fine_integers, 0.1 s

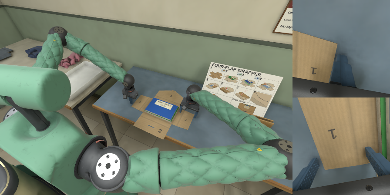R 678 -381 17, 0 2 -100, 6 100 2, 94. L 612 41 16, 0 0 -100, 6 100 0, 0. Base. Camera -29 -444 830, 63 35 -70, 45 -89 -4
67783,-38051,1727,872,31392,291,9412,61160,4065,1625,869,31402,-33,0,0,0,0

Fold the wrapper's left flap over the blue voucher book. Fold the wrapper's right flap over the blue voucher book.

67687,-37990,1154,867,31368,305,9412,61089,4049,1093,878,31391,-44,0,6,3,-2
